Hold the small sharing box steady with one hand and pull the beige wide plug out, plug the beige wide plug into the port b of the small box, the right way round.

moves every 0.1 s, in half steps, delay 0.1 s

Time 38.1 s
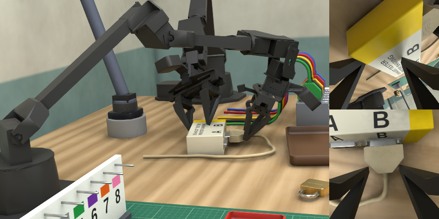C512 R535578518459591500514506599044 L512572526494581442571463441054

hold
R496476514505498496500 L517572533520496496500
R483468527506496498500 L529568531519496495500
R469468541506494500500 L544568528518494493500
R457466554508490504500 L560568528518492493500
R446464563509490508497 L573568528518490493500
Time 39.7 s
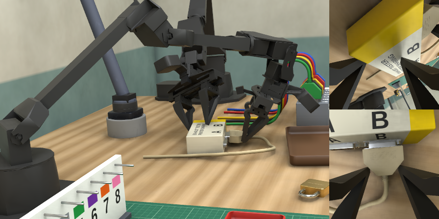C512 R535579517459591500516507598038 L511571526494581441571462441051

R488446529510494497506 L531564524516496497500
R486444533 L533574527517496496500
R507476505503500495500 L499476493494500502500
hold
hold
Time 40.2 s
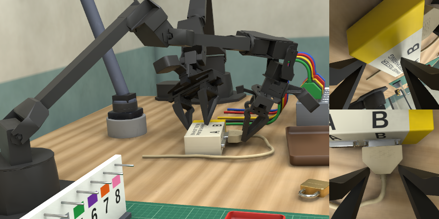C512 R534579518458591501515506599044 L511571526494581441570462440051

hold
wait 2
R502460509506502492500 L507524512507498499500
R493448516509504492500 L518564527517496496500
R482442525509504495500 L529570528520494496500
R473434536512504498500 L537566526517492496500
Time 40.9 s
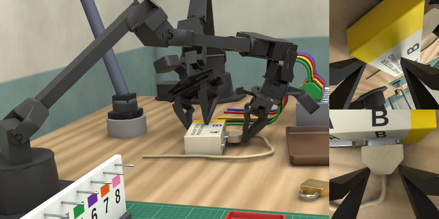C512 R534580517458591501516506598044 L511571526494581441570462440051

R462436548511502501497 L549566524
R454438557514500504500 L556566523517490496500
R451440560514496504508 L559564521
R452440564515496503500 L561564522517488496500
R453438563515494503507
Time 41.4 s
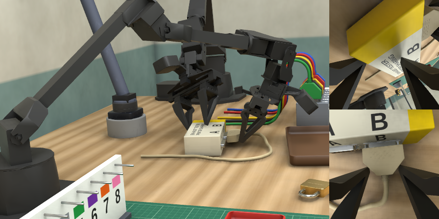C512 R533579517458591503523507597045 L511572526494581441570461440052

R455438564
hold
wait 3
R471460543510494502500 L545564522519490497500
R485480526507496502518 L528566524519492497500
R497484513504498499500 L515570527520494499500
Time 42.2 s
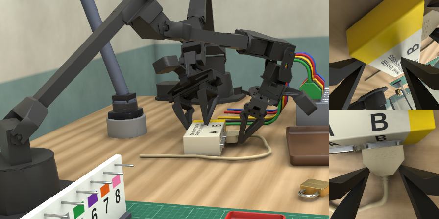C512 R532579517458591504523506597046 L511572526494581441570461440052

R511486501502500496500 L507574530521496500500
R516486494500502494500 L504574530
R516486491
L504574530
hold
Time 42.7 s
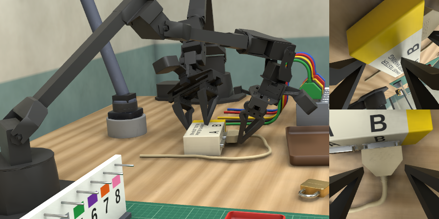C512 R533579517459591505523506597063 L511572527494581441569461440052

R508486501
R508478504503500495500
R507468505505500493500 L503568529
R507466505 L503538516511496501500
L500502503503498500500
R511460504 L498466494494498502500
R514452501 L495434491490498503500
R518436500503502495500 L496416501
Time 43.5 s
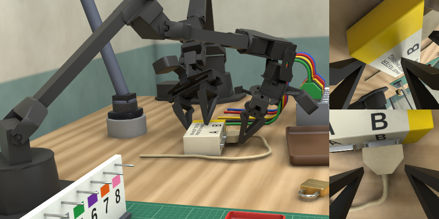C512 R533579517459591505523506597063 L511571527494581441570461440052

R522418495 L501398510491498502515
R530388467505504488500 L510372497492486509500
R536362431508506478500 L522364479497472515500
R542342389509510467500 L535382460506456523500
R540330362508512462500 L542406454513448525500
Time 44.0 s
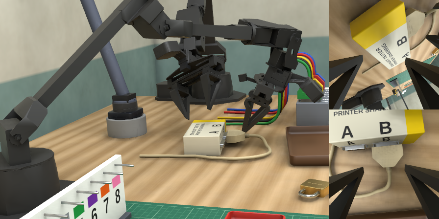C512 R536568511460592506524505597063 L513560527496582443576466445066

R532350364506512464500 L542432460516450526500
R520376384504512471500 L537460469517456520500
R511406423502508477500 L526470478510470512500
R505430456
hold
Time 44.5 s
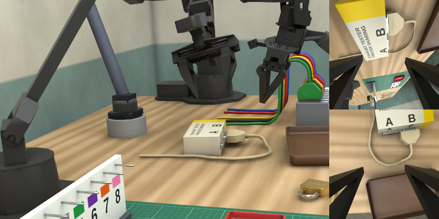C512 R541550489474596509532499595063 L520551522500588453593482467066

hold
hold
hold
hold
hold
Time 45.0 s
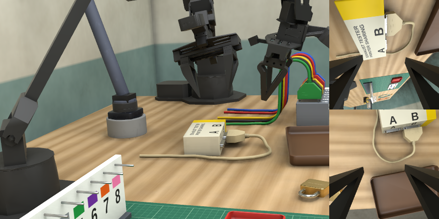C512 R541550488475596509532500595063 L520551521500588453593483468066

hold
hold
L502482493496500501500
hold
hold
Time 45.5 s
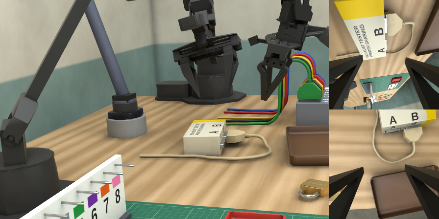C512 R541550488475596509532500595063 L520551521500588453593483468066

done
